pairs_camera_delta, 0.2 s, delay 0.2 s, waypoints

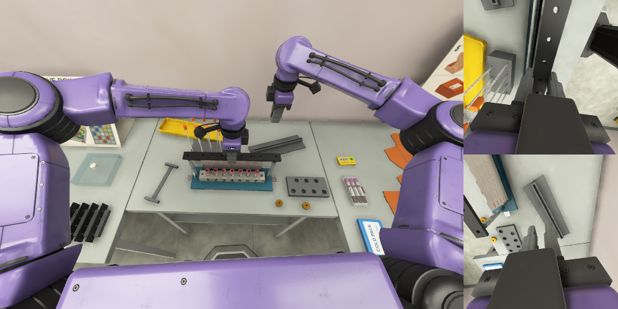R 155 -134 602, 0 56 83, 3 -83 56, 16. L 1 3 561, 0 56 83, -2 83 -56, 28. Base. Head -3 56. Camera 647, 0 -56 -83

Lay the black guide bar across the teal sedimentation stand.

R: position x=-1 y=+0 z=-1 rotation rx=-0.4 ry=+0.6 rz=-0.4 | L: position x=+1 y=+4 z=+7 rotation rx=+0.0 ry=+0.3 rz=+0.4 grip=-9 | base forward=+0 left=+0 turn_left=-0.1 | head pan=+0.0 tilt=-0.1
